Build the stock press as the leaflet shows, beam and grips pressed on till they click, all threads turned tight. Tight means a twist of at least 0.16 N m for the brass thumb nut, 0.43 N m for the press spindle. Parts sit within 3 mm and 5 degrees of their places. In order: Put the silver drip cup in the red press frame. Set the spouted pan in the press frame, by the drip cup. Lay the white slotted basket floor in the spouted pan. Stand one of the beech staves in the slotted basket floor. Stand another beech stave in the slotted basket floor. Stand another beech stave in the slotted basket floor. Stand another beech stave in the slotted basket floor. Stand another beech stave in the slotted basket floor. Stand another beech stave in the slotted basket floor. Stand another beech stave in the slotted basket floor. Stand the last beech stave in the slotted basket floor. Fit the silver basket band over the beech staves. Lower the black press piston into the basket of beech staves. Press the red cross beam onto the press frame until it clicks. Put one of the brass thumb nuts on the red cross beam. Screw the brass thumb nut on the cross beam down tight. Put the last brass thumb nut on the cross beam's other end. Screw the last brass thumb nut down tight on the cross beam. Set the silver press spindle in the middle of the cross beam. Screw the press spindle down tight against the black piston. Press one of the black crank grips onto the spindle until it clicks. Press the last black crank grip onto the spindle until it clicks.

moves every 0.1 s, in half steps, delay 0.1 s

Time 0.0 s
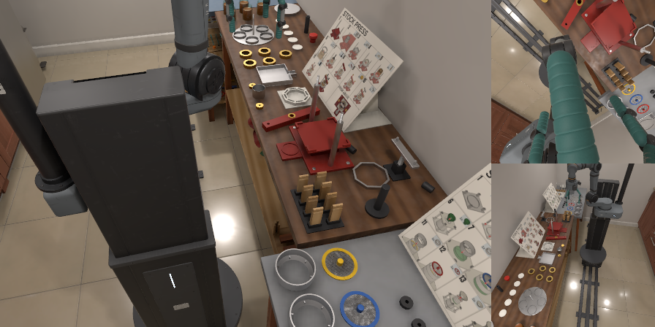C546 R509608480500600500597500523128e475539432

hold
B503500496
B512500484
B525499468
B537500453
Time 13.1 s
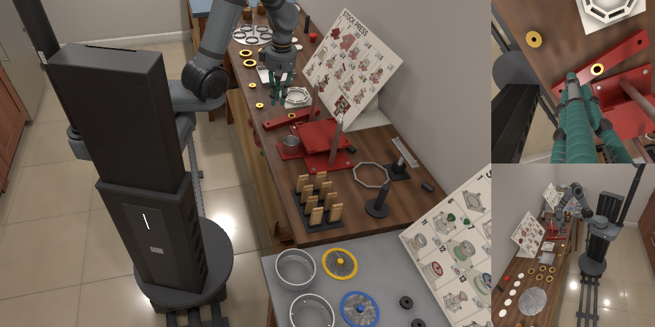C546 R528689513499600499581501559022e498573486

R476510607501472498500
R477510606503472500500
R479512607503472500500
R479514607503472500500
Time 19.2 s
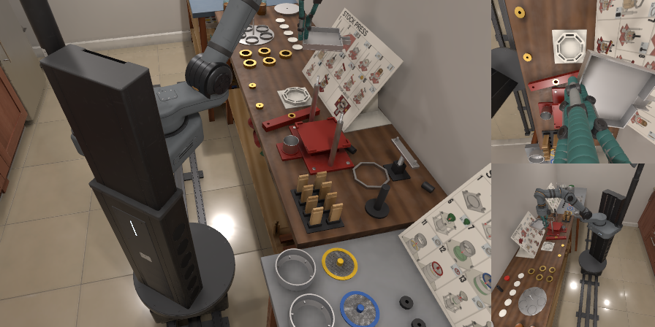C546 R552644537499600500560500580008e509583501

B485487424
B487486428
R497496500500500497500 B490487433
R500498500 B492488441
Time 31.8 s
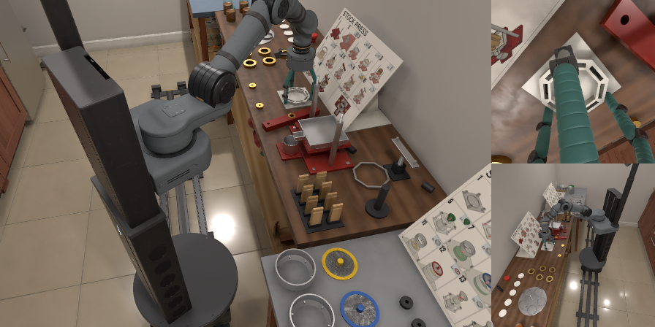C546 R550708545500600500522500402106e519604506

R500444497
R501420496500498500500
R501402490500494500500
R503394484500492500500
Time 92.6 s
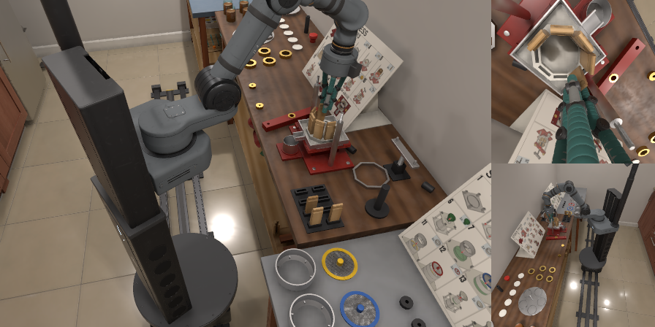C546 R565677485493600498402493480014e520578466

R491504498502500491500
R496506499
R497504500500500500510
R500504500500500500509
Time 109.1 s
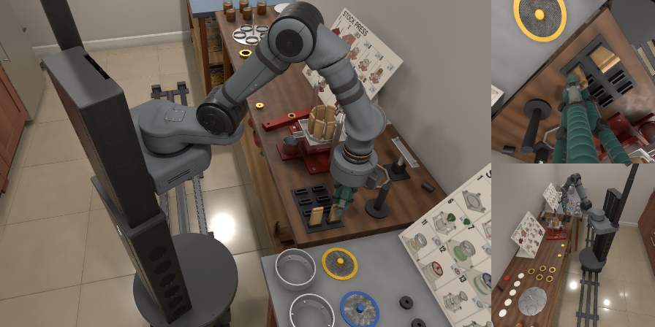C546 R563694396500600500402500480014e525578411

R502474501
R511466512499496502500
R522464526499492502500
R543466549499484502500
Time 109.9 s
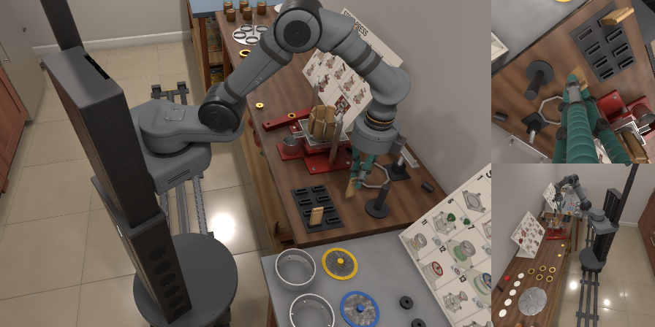C546 R578681412498600498408497462014e527579421

R571480583499474502500
R566480586499472502500
R559480591499470502500
R542478597497470503500
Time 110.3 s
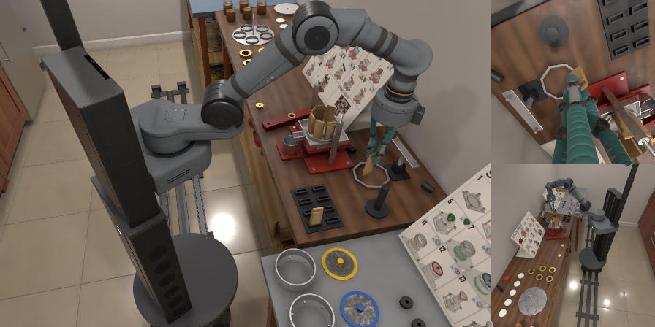C546 R592677430496600496418494443014e537586431

R522478602497470503500
R492478603499470502500
R463480597499472502500
R438484587499478502500
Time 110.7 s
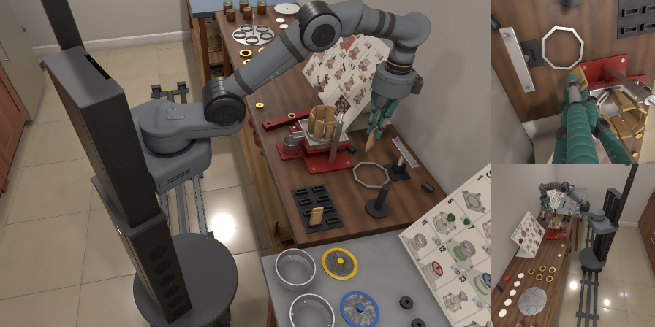C546 R594672452495600493433492427014e541591445

R423490577499482504500
R424500567499484504500e453464526
R435508553500486503500e462474521
R459518531500492503500e478488513
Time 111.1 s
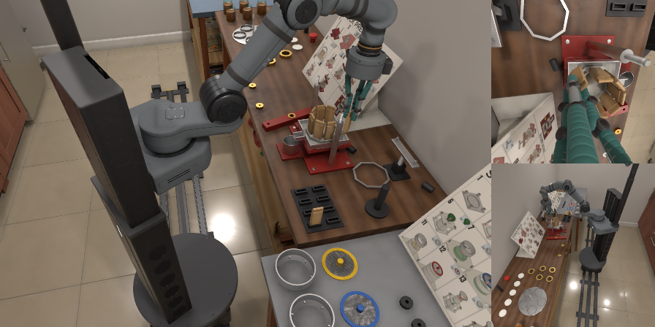C546 R579671468495599491444490418014e530582454

R480520515
R495514503
R498506499502500501500
R498500499
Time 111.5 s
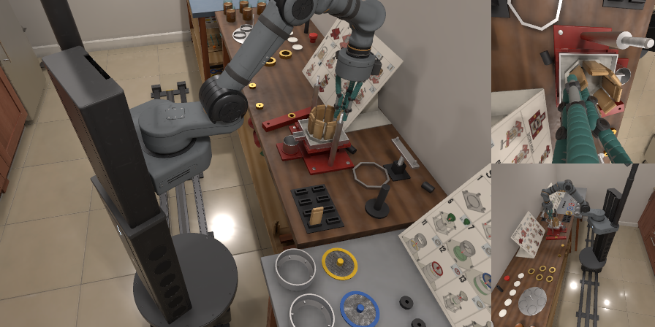C546 R575674471494599491446489417014e528581456

hold
hold
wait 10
R500504500500498500500
R502506501501496498500
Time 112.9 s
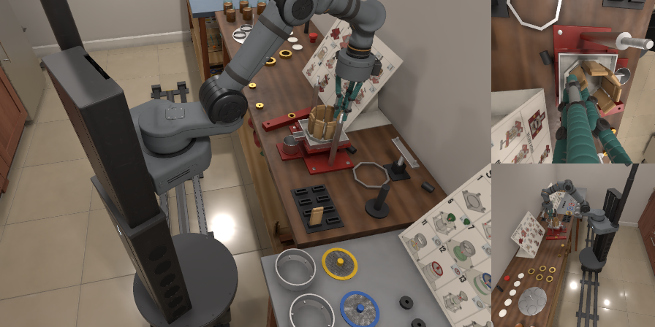C546 R574674471494599491446489417014e528581456

R502508501
R500508500
hold
hold
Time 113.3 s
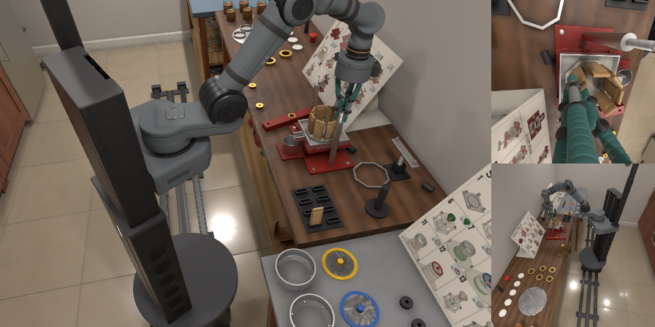C546 R575676471495600491447490416014e528581456

R500500503
hold
R502502504
hold
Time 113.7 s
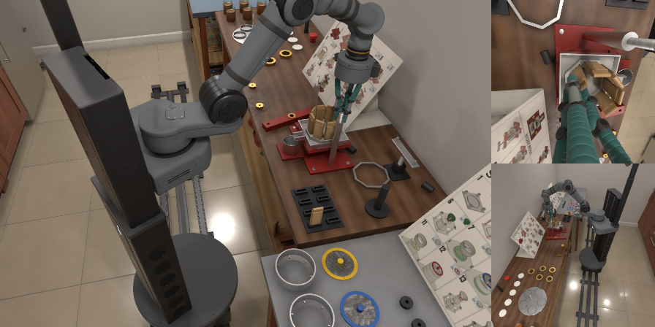C546 R575676471495600492447490416014e528581456

R502504501503500500500
R500506497504500498500
hold
hold
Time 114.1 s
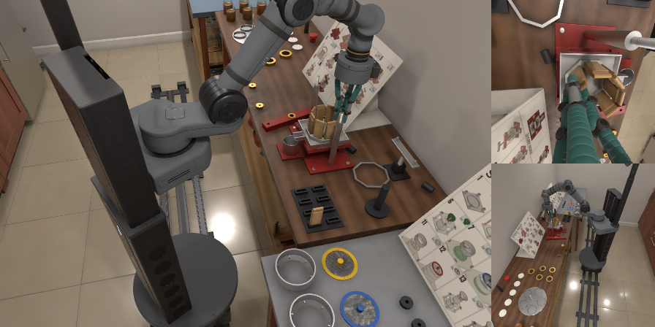C546 R575677471495600493447491416014e528581455

hold
hold
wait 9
R498502496505500497500
R497504495508500494500
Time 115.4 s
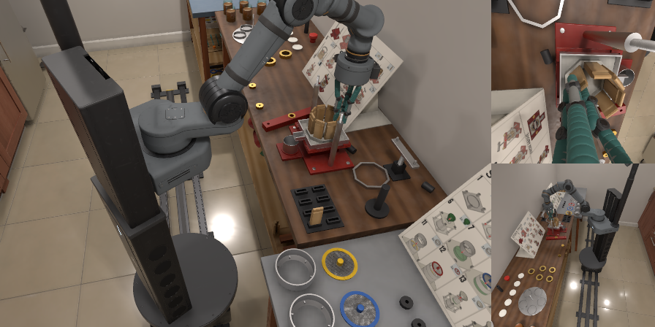C546 R575677471496600494447492416014e528581455

R494504492511502493500
R495504493509502495500
R497506497
R498506499500500500510
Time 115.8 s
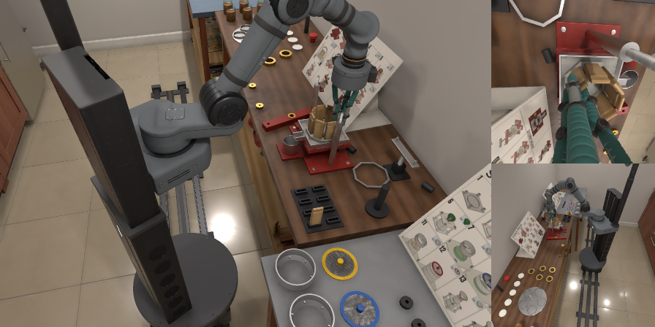C546 R574678470500600501446501416014e525578451

R499504502500500500509
hold
hold
hold
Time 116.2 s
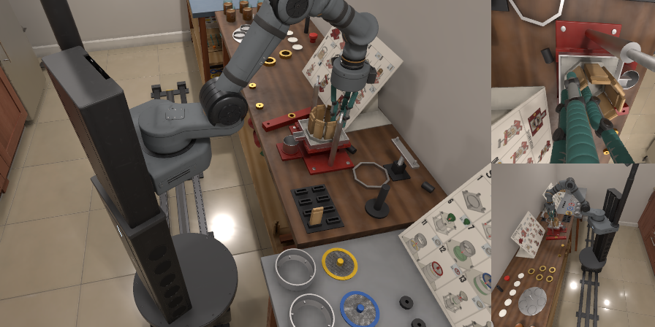C546 R573679470500600501446501416023e524578451

R500488500
R501474498
R503462497
R505458491
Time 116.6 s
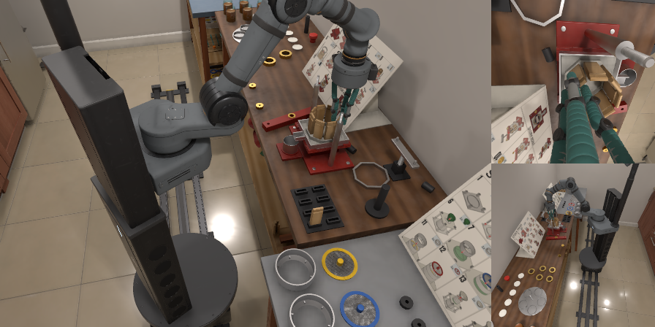C546 R574675470500600501446501416023e523577450

R519466471499494502500
R535478446499488502500
R548492423500486500500
R553502411500482500500
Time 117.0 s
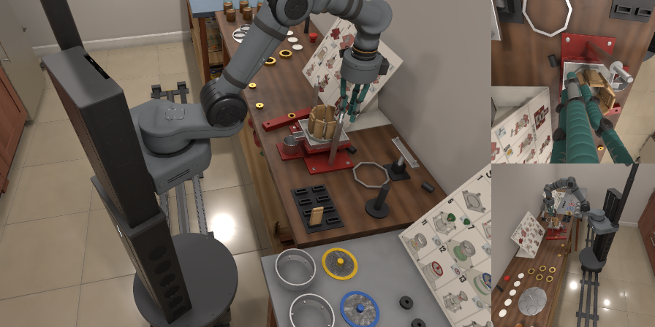C546 R579668462500600500451500413023e524577447

R551508404500480500500
R542510402500478500500
R522512399500476500500
R498514397498474499500
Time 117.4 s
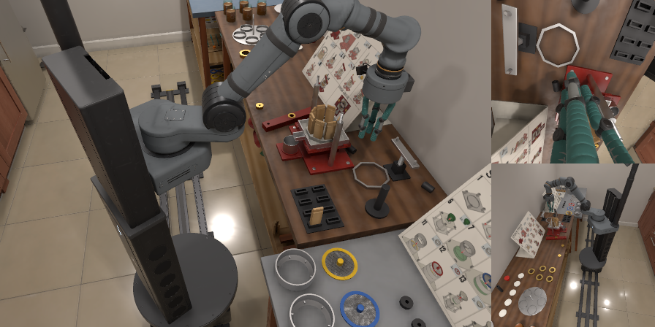C546 R589670441499600501465500406023e532581436

R471514400498472499500
R449514408500472500500
R434512417500472500500
R426512423500474500500
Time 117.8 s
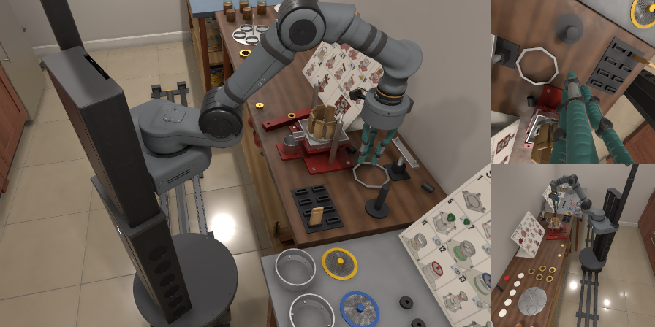C546 R581673420500600500485500401023e528579423

R420512431500476500500
R416514432499476502500
R414516434499476502500
R416520435499476502500
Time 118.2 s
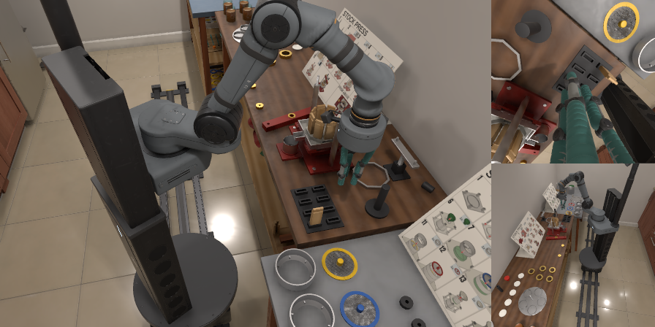C546 R564676405500600500504500400023e516572414

R425524440499478502500
R436528449499482502500
R459528468500488503500
R480524486
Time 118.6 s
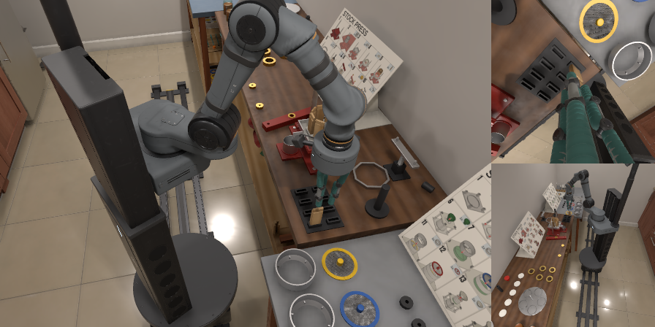C546 R549682393501600500519500402023e506570407

R495516496499498502500
R498506499
hold
hold
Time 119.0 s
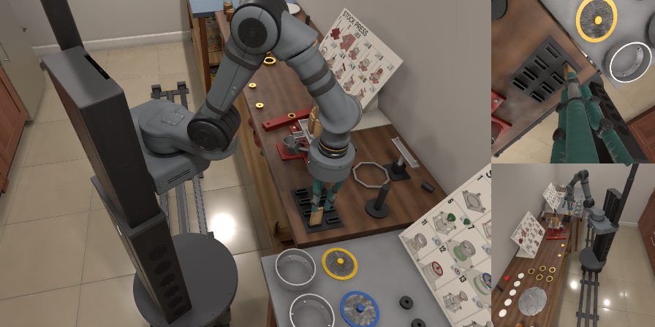C546 R547685392500600500521500402023e507570405

R502508501
R502516501
R501520498
R501518498
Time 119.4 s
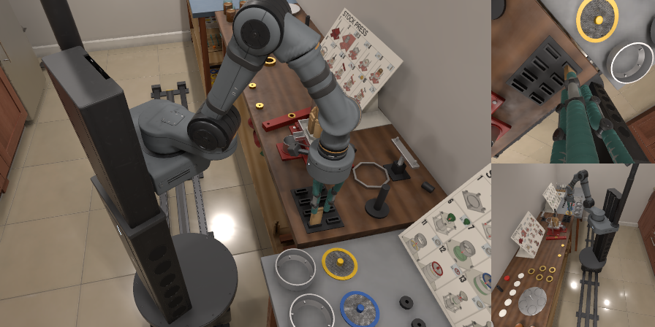C546 R548687392500600500521500402023e508571405

hold
hold
R499500502
hold
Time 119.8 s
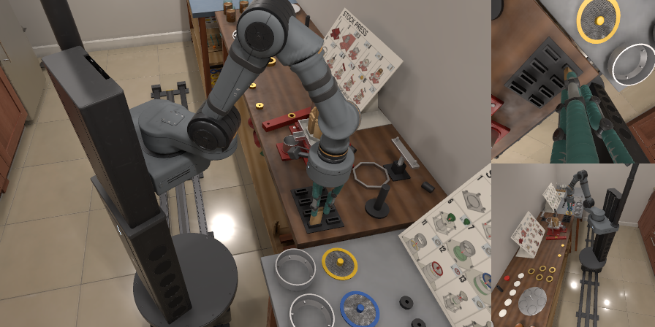C546 R548689391500600500521500402023e510571404

R500502500
R498504499
R498508499
hold
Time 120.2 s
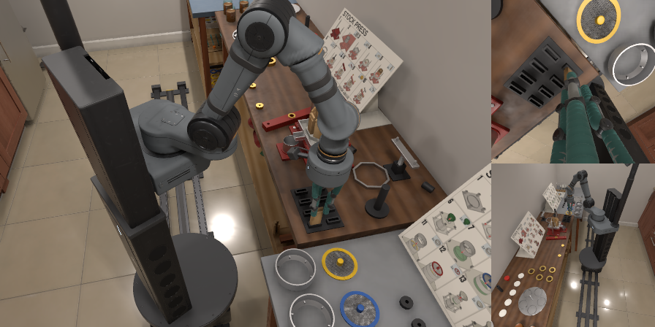C546 R547689392500600500521500402023e510572404

R500502500500500500477
hold
R500498500
hold
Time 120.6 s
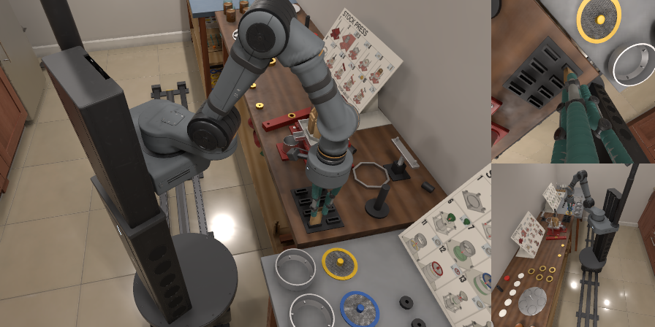C546 R547690392500600500521500402015e511572404

hold
hold
hold
hold
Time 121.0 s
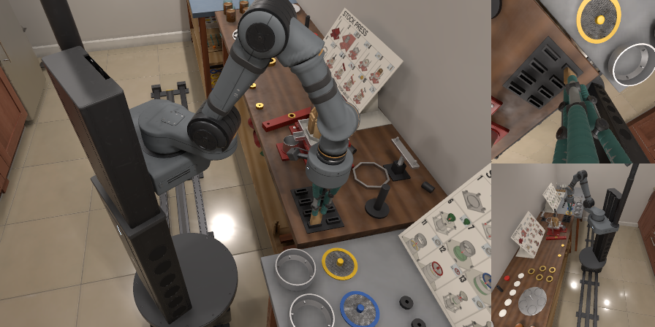C546 R547690391500600500521500402011e510572404

R500498500
R500486500
R502470501
R502444510500494500500e462484508
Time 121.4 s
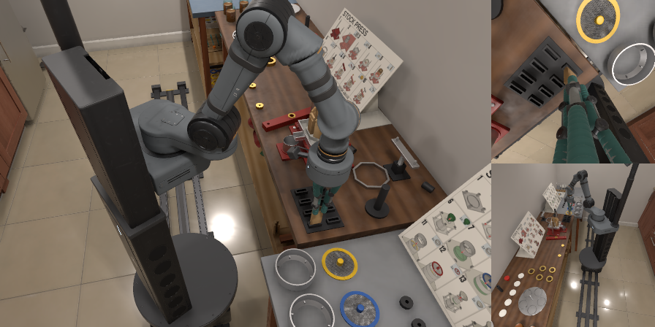C546 R547688391500600500521500402011e510571404

R504424524502488501500e452482517
R505418544502478501500
R510426563502468501500
R513442576502462501500
